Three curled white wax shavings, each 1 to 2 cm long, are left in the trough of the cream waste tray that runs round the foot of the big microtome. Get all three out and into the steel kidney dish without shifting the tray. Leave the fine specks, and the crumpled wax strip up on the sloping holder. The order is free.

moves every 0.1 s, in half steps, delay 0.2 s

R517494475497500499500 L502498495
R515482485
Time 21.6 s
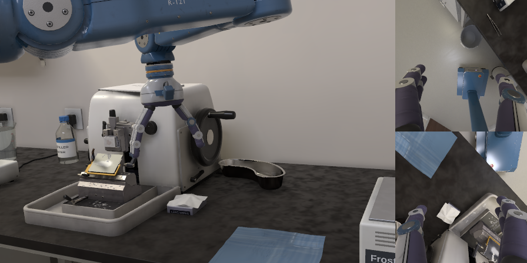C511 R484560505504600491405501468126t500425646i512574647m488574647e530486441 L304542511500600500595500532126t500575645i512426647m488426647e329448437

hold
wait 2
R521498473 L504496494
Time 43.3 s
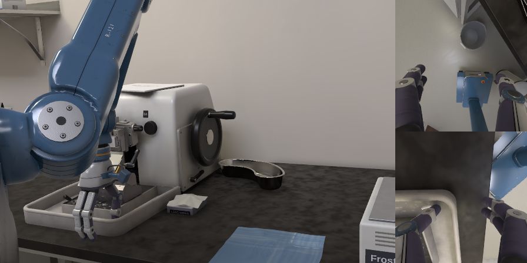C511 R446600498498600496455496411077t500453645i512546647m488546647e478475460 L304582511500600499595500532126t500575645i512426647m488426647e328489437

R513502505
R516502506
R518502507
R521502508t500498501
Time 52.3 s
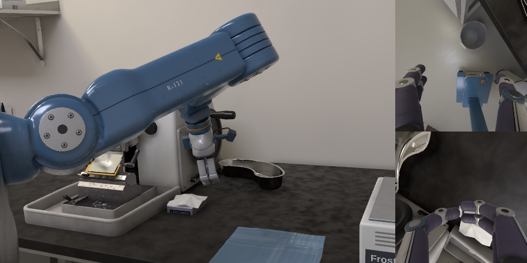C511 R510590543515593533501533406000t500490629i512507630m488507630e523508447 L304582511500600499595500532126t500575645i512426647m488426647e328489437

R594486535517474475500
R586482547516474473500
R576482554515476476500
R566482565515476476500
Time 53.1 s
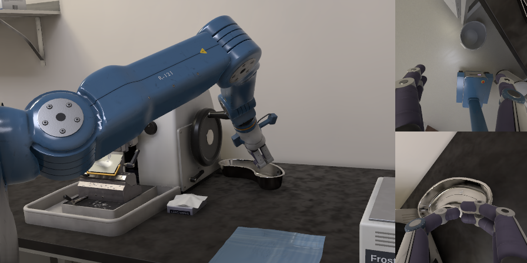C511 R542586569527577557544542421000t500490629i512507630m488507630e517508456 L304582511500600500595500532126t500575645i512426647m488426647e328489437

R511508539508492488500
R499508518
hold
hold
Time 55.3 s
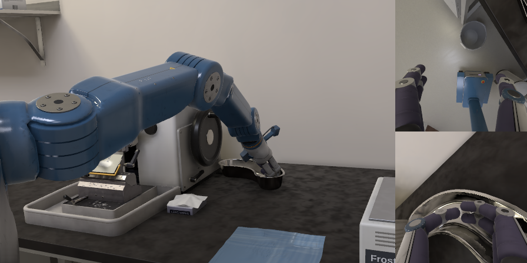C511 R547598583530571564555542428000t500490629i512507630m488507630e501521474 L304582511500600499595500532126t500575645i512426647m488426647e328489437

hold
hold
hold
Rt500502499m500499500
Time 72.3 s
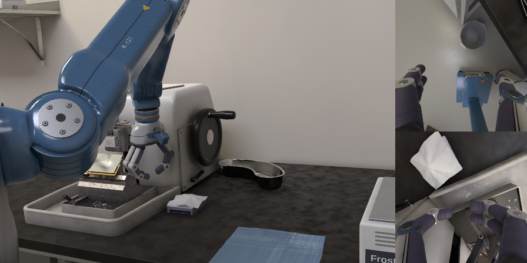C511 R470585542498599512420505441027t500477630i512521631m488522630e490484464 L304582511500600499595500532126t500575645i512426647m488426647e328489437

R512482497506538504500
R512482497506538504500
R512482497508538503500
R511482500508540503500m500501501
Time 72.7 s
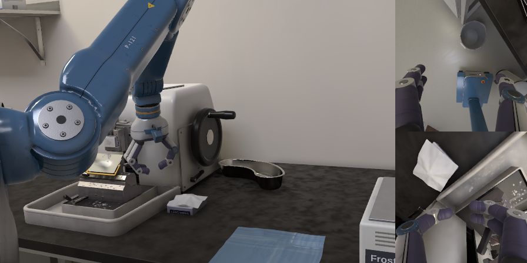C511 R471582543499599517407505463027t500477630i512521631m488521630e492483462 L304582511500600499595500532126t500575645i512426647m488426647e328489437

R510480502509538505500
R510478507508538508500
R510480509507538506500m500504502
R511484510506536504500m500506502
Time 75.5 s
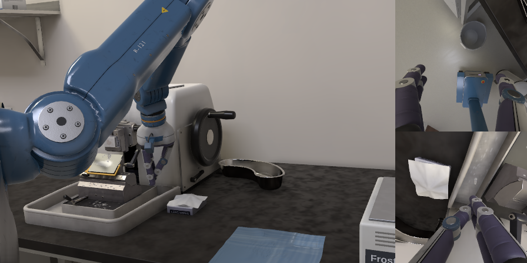C511 R476586544503596527401500512000t500520643i512524658m488525658e499486459 L304582511500600499595500532126t500575645i512426647m488426647e328489437

R506526489t500518484i500492499
R506528489t500516486i500492499m500491499
R506528489t500517484i500493499m500490499
R506524489t500515485
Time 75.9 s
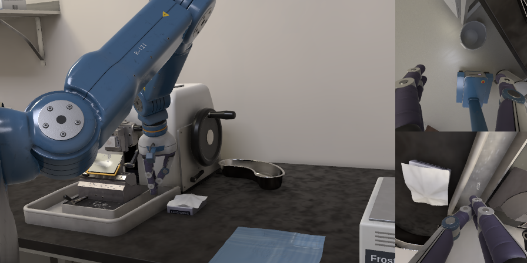C511 R477592544503596527401500512000t500522642i512525658m488525658e499488461 L304582511500600499595500532126t500575645i512426647m488426647e328489437

R504520489t500514487
R504512489t500513487m500491499
R501506488t500514486m500492499
R498500490t500514486
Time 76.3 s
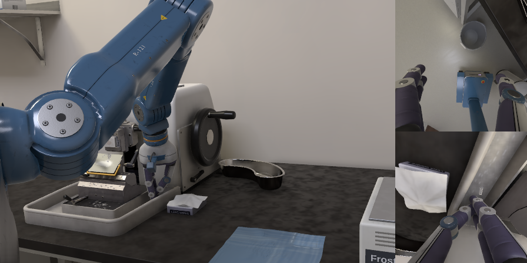C511 R477597544503596527401500512000t500521641i512524658m488524658e498490463 L304582511500600499595500532126t500575645i512426647m488426647e328489437

R496498491t500514487i500494500m500492499
R493498490t500514486m500491499
R493498488i500495500
R494498485t500514486
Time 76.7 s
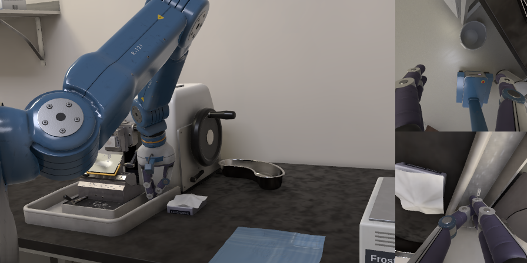C511 R475598544503596528401500512000t500521641i512525658m488524658e497490464 L304582511500600499595500532126t500575645i512426647m488426647e328489437

R500498480m500492499
R505494481m500493499
R510486487
R511480495t500514487
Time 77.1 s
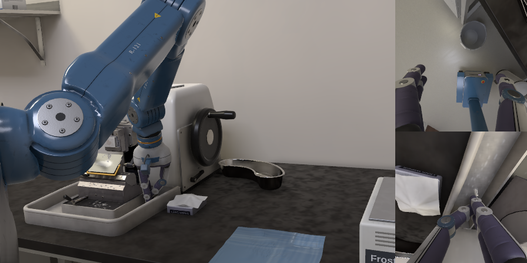C511 R473598543503596527401500512000t500520640i512525658m488523658e495489464 L304582511500600499595500532126t500575645i512426647m488426647e328489437

Ri500495500m500492499
hold
Rt500513488
hold
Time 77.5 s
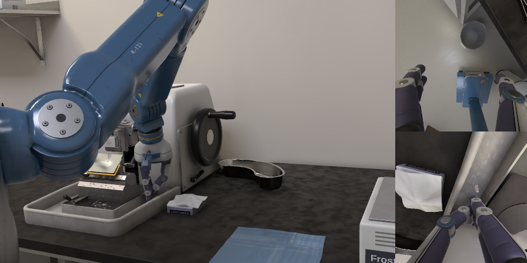C511 R474595543503596527401500512000t500520640i512525658m488523657e496488463 L304582511500600499595500532126t500575645i512426647m488426647e328489437

R507490490
R507470490t500513488
R504456489497498499500
R503460488497488497500
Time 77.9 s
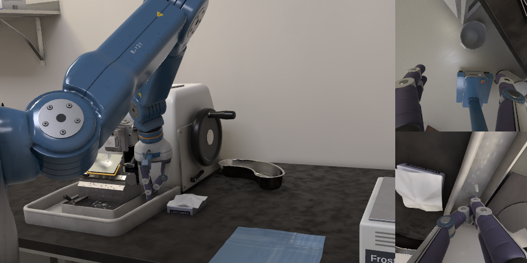C511 R474594543503596527401500512000t500520641i512524658m488522657e496488463 L304582511500600499595500532126t500575645i512426647m488426647e328489437

R503472488494476496500t500512489i500495500
R502482490492468492500
R500488489490464493500t500513489
R497492488490464493500t500512490i500497499
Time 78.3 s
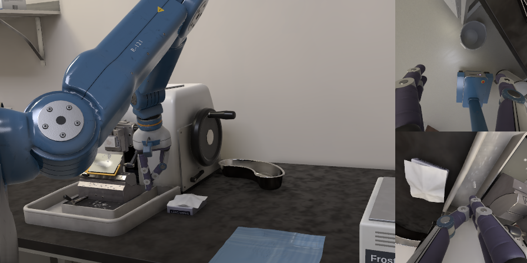C511 R473587543502597525400502500000t500519640i512524658m488522657e497486460 L304582511500600499595500532126t500575645i512426647m488426647e328489437

R498492486490464493500t500512489i500498499
R498494486493464494500i500495499
R498496486491464495500t500511489i500492499
R497496488491464495500t500512488i500492499
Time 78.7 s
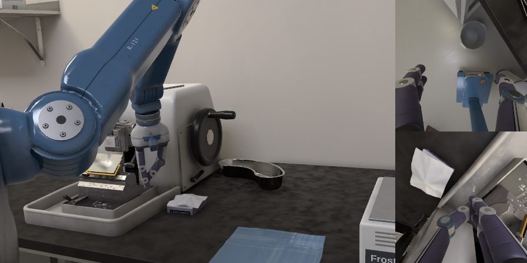C511 R472586542501598519404506474000t500520640i512523657m488522657e494484461 L304582511500600499595500532126t500575645i512426647m488426647e328489437

R495496489492464497500
R495496489492464497500t500515486
R497496488492462497500t500511490
R496496486494462496500t500513488
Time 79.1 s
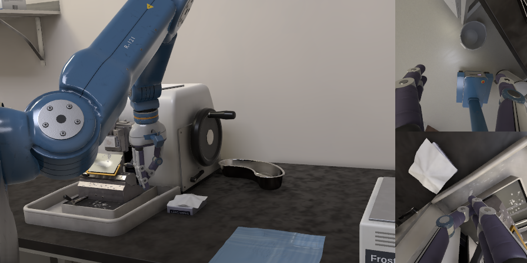C511 R470586541499599514414506449000t500520639i512522657m488522657e492484462 L304582511500600499595500532126t500575645i512426647m488426647e328489437

R496498486495464498500t500513489
R497500488493464499500
R498502490493464499500i500493500
R498506490494466501500
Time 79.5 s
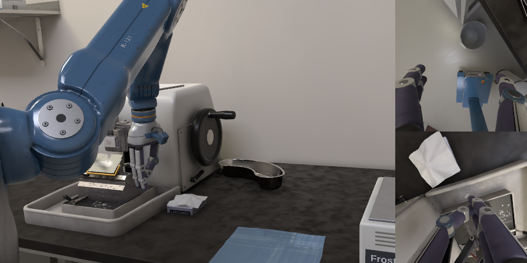C511 R468586540498600509431505428000t500520640i512522657m488522657e489483464 L304582511500600499595500532126t500575645i512426647m488426647e328489437

R500508491496470500500
R503508492496476500500t500512489i500498500
R505506491496484500500t500513489i500496500
R505502491498492501500t500513490
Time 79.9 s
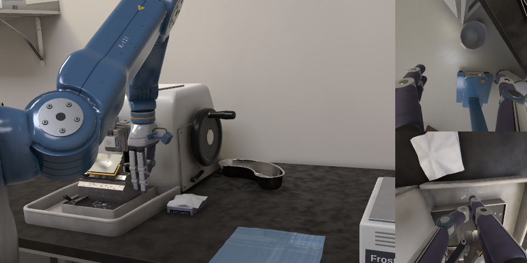C511 R467587539496600504450502413000t500519640i512524658m488522657e487484466 L304582511500600499595500532126t500575645i512426647m488426647e328489437

Rt500512490i500496499
Rt500515488i500497499
Rt500512490i500495499
Rt500514488i500492498m500493499
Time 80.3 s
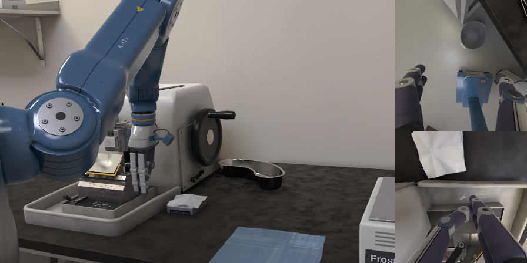C511 R467588539495600503455500411000t500520640i512524658m488522657e486485466 L304582511500600499595500532126t500575645i512426647m488426647e328489437

Rt500511490i500496499m500497500
Rt500499499i500503500m500503500
Rt500477511i500522500m500520499
Rt500443517i500537496m500537495
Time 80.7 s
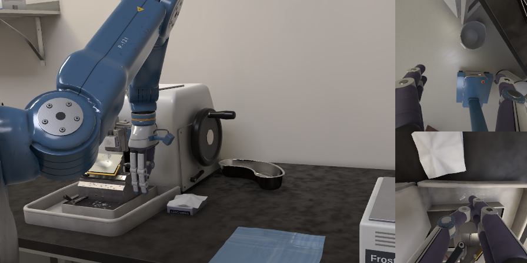C511 R467588539495600503455500411000t500521639i512523657m488525658e486485466 L304582511500600499595500532126t500575645i512426647m488426647e328489437

Rt500414508i500547490m500547490
Rt500424497i500532492m500533491
Rt500453491i500521493m500518494
Rt500477492i500510496m500510496
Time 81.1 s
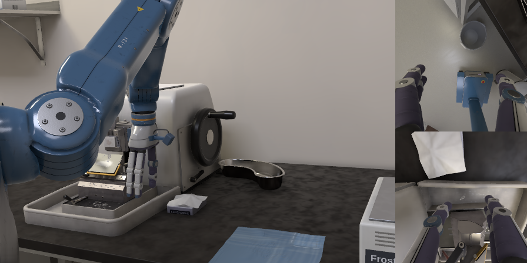C511 R467588539495600503455500411087t500458656i512561653m488561653e486485466 L304582511500600499595500532126t500575645i512426647m488426647e328489437

hold
Rt500499498i500499498m500499498
R506504493t500511499i500488499m500489499
R506512493m500489499
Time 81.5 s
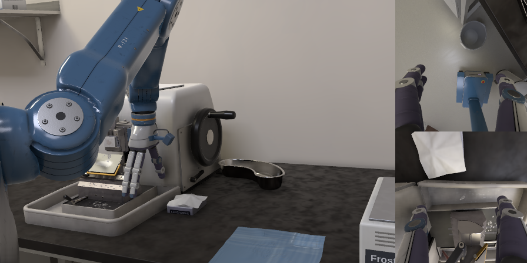C511 R467588539495600503455500411126t500424646i512575647m488575648e486485466 L304582511500600499595500532126t500575645i512426647m488426647e328489437

R506516493t500509499i500491499m500492499
R504512494t500507499i500491499m500491499
R504506494t500507500i500490500m500490500
R506500493t500507500i500489500m500490500
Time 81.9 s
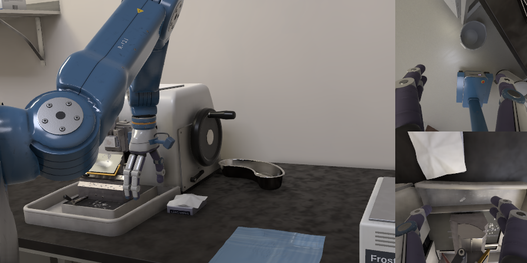C511 R467591539495600503455500411110t500436646i512562647m488562647e486486467 L304582511500600499595500532126t500575645i512426647m488426647e328489437

R506498493t500507500i500488500m500489500
Rt500507500i500489498m500489499
Rt500507500i500488493m500489495
Rt500508500i500488488m500488490
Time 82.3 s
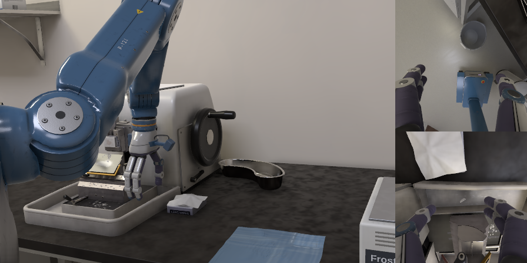C511 R467592539495600503455500411088t500444646i512549647m488550647e486487468 L304582511500600499595500532126t500575645i512426647m488426647e328489437

Rt500508499i500488486m500487485
Rt500509495i500489490m500489488
Rt500509492i500490495m500490493
Rt500510488i500490498m500490497
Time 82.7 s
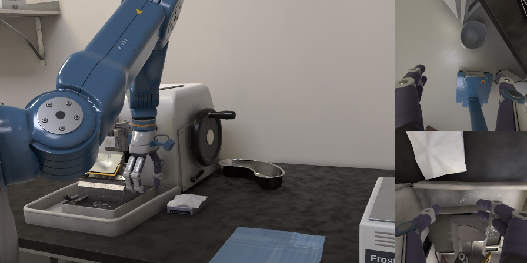C511 R467592539495600503455500411063t500453645i512533634m488533635e486487468 L304582511500600499595500532126t500575645i512426647m488426647e328489437

Rt500512488i500494500m500494500
Rt500510492i500495500m500495500
Rt500508496m500497500
Rt500506499
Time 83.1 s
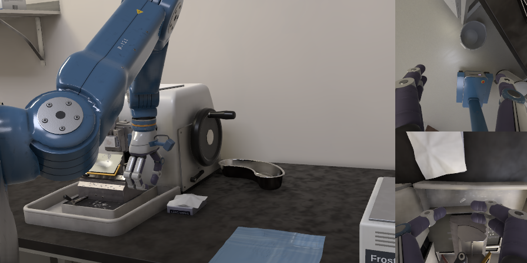C511 R467592539495600503455500411039t500467632i512523631m488524631e486487468 L304582511500600499595500532126t500575645i512426647m488426647e328489437

Rt500505500
Rt500505499i500499499
Rt500505498i500498499m500498499
Rt500500499i500500499m500499500
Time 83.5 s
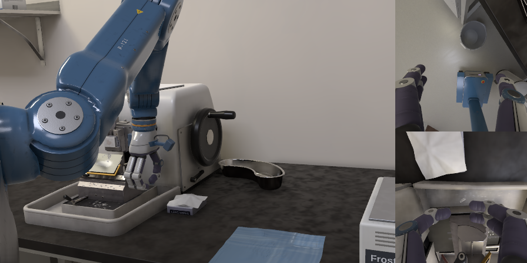C511 R467592539495600503455500411029t500475630i512521631m488521631e486487468 L304582511500600499595500532126t500575645i512426647m488426647e328489437

Rt500501499i500498499m500498499
Rt500500501i500501500m500501500
Ri500501501m500501500
hold
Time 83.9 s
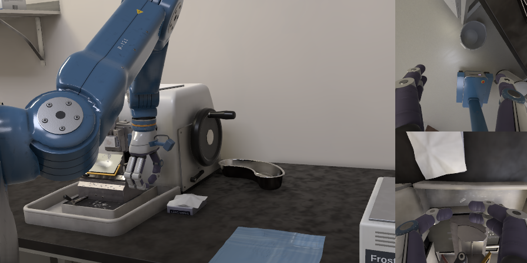C511 R467592539495600503455500411026t500477628i512520630m488520630e486487468 L304582511500600499595500532126t500575645i512426647m488426647e328489437

hold
R506514493
R503532492
R503542492
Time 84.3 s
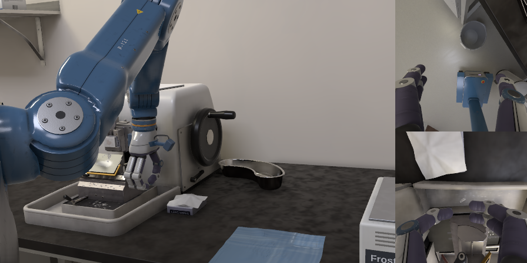C511 R467592539495600503455500411026t500478629i512521631m488521630e486487468 L304582511500600499595500532126t500575645i512426647m488426647e328489437

R506542493
R506538493
R506534493
R506526493
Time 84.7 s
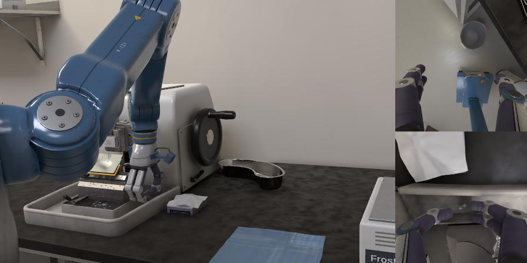C511 R467601539495600502455500411026t500478629i512521631m488521630e485490471 L304582511500600499595500532126t500575645i512426647m488426647e328489437

R506518493
R506508493
hold
R506504493
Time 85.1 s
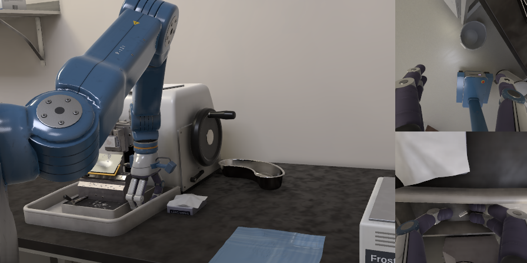C511 R467606539495600503455500411026t500478629i512520629m488521630e483493473 L304582511500600500595500532126t500575645i512426647m488426647e328489437

hold
Rt500505501i500497502m500496501
Ri500496501
Rm500495500
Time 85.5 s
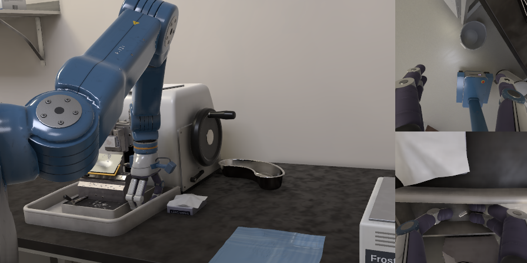C511 R467606539496600503455500411026t500478629i512520629m488521630e483493473 L304582511500600500595500532126t500575645i512426647m488426647e328489437

Rt500503500i500496501m500495500
Ri500496501m500495500
Rt500502500m500495500
Rt500503500i500497501m500495500
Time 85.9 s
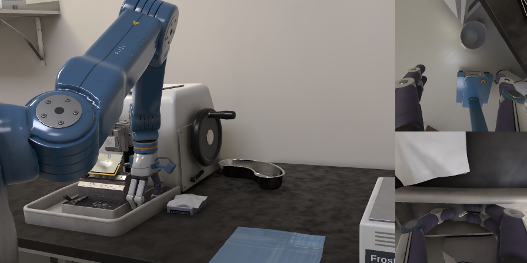C511 R467606539495600503455500411015t500483629i512515629m488515630e483493473 L304582511500600499595500532126t500575645i512426647m488426647e328489437

Ri500497501m500495500
Rt500503501i500497502m500496501
Rt500503501i500497502m500496501
Rt500503501i500497502m500496501
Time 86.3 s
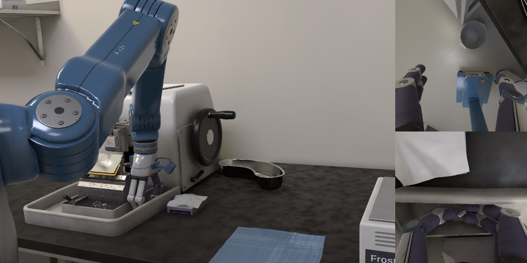C511 R466606539495600503455500411007t500486628i512511629m488510630e483493473 L304582511500600500595500532126t500575645i512426647m488426647e328489437

Rt500504501i500496501m500496500
Rt500504501i500496501
Rt500499500i500496501m500500499
Rt500500499i500501500m500498499
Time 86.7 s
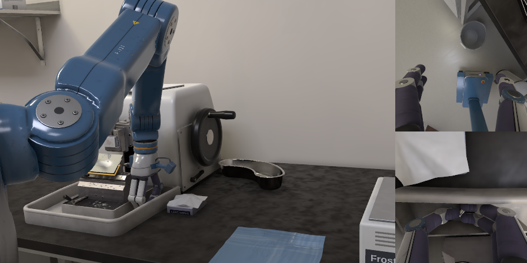C511 R466606539495600503455500411000t500490629i512507630m488506631e483493473 L304582511500600500595500532126t500575645i512426647m488426647e328489437

Rt500501498i500501500m500497498
Rt500502499i500503501m500497499
Ri500502501
Rt500502500
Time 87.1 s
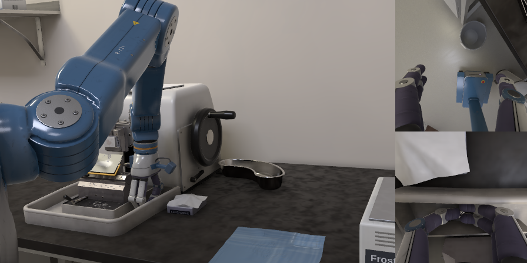C511 R467606539495600503455500411000t500490628i512505629m488505630e483493473 L304582511500600499595500532126t500575645i512426647m488426647e328489437

R506494493
R506482493
R506466493i500499500
R505450491t500503499i500499500
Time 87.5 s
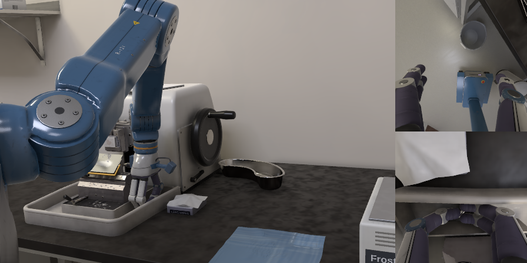C511 R467605539495600503455500411000t500490629i512506629m488505630e483493473 L304582511500600499595500532126t500575645i512426647m488426647e328489437

R505436491
R504434494m500497499
R504454494
hold
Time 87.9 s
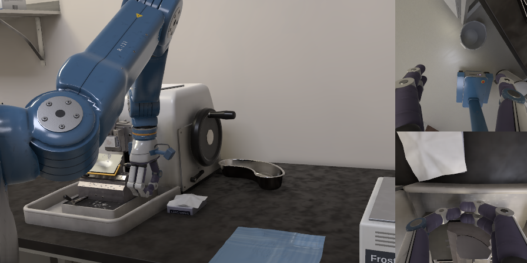C511 R466595539495600503455500411000t500491629i512506629m488505630e485489470 L304582511500600499595500532126t500575645i512426647m488426647e328489437

hold
hold
hold
hold
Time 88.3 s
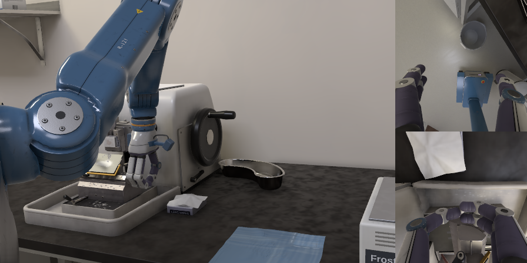C511 R466592539495600503455500411000t500491630i512506629m488505630e486486468 L304582511500600499595500532126t500575645i512426647m488426647e328489437

hold
R506498493
hold
hold
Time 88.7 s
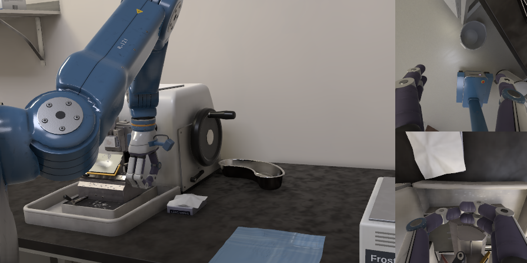C511 R466592539495600503455500411000t500491630i512506629m488505630e486486468 L304582511500600499595500532126t500575645i512426647m488426647e328489437

R527496488501500497500
R551494482505498496500
R574494480508498494500
R590494480512496493500
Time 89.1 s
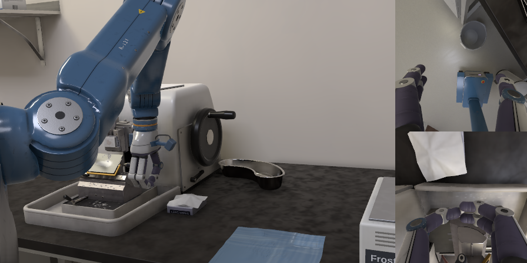C511 R469592539496600503455501410000t500491630i512506629m488505630e487487467 L303582511501600499595500532126t500575645i512426647m488426647e328489437

R601494482515492489500
R608492487518488486500
R614492496521484482500
R612492501520482480500
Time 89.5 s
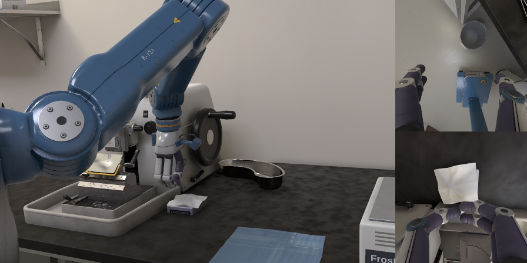C511 R486591537501599513460512409000t500491630i512506629m488505630e505491459 L304582511500600499595500532126t500575645i512426647m488426647e328489437

R609492509519480479500
R603490516518478477500
R592490520518476477500t500503497m500498500
R585488524517474475500
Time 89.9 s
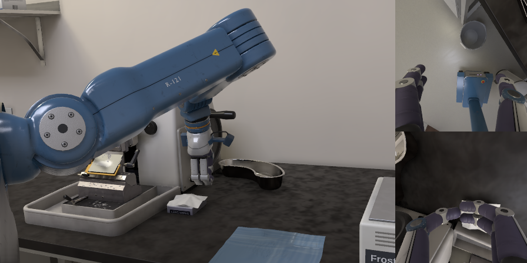C511 R507590541510596528476530408000t500491630i512506629m488505630e522506448 L304582511500600499595500532126t500575645i512426647m488426647e328489437

R577488530515474476500
R571486532515474476500
R562486536513474475500
R556486538513474475500
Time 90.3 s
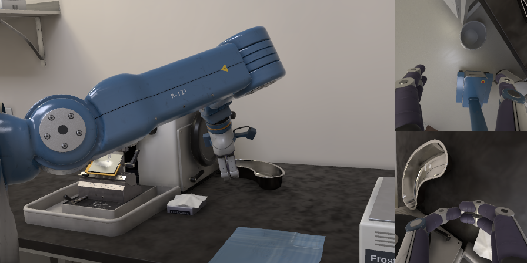C511 R522589550519589541498542409000t500491629i512506629m488505631e526513445 L304582511500600499595500532126t500575645i512426647m488426647e328489437

R552486543511474475500
R550488544508474474500
R548488549508474473500
R544488550508474473500
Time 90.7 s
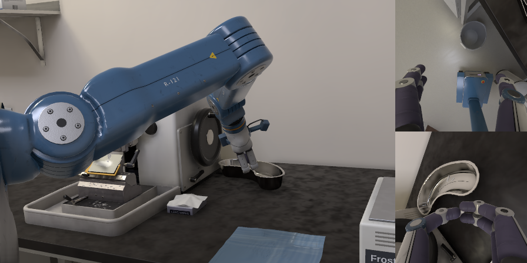C511 R534587562525582552523547415000t500491629i512506629m488505631e521509451 L304582511500600500595500532126t500575645i512426647m488426647e328489437

R541490552507476475500
R537494549506480478500
R527504541505484481500
R517510529504488485500
